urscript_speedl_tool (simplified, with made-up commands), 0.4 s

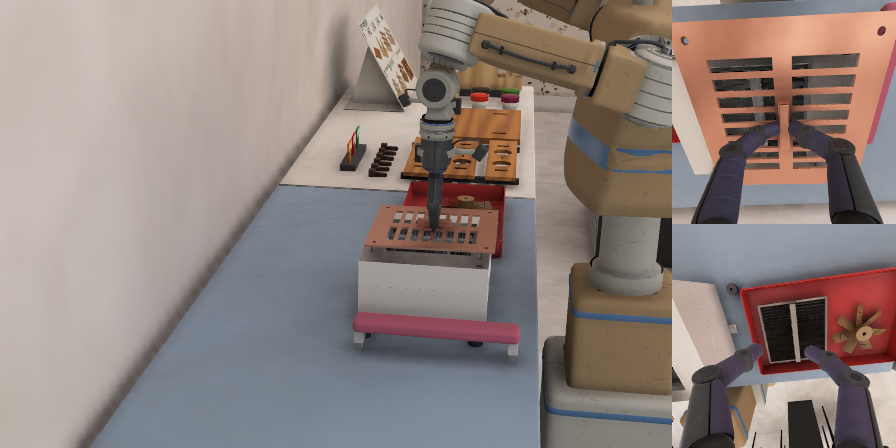R 212 621 2057, 0 100 0, 33 0 94, 48, tips 0 -33 146, 0 32 146. L 174 627 1731, 1 100 -1, -17 -1 -99, 5, tips 0 12 145, 0 -10 146. Base. Camera 1576, 0 35 94, 100 0 0

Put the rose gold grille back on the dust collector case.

right: speedl(in_tool([0.000, 0.001, 0.000, 0.00, 0.00, 0.00]), a=5)
right: rq_move(157)
right: set_thumb([0.000, 0.000, 0.000])
right: set_index([0.000, 0.000, 0.000])
left: speedl(in_tool([-0.023, -0.097, 0.014, -0.01, 0.00, 0.00]), a=5)
left: rq_move(255)
left: set_thumb([0.000, 0.000, 0.000])
left: set_index([0.000, 0.000, 0.000])
set_base([0.000, 0.000, 0.000])
